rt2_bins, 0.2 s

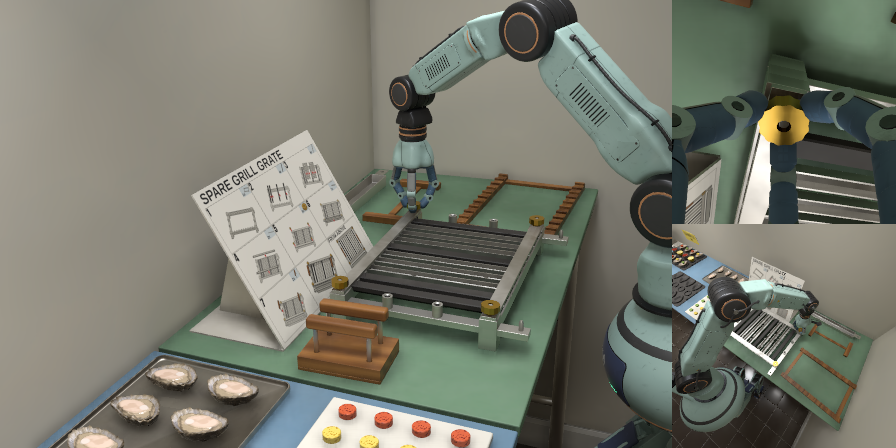R 414 -363 79, -1 0 -100, -85 53 1, 23, tips 0 -20 146, 16 10 147, -18 10 147. Base. Camera 328 1188 664, 16 -91 -38, -99 -15 -4

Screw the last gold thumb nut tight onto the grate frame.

0 128 128 128 128 128 128 239 128 126 129 132 129 130 125 130 130 128 128 128
